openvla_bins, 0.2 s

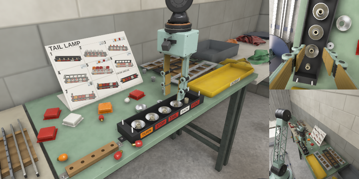R 157 8 738, 4 88 47, -68 -32 66, 54. Base. Camera 444, -5 -88 -46

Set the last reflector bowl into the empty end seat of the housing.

115 125 126 127 103 113 86 128 128 128
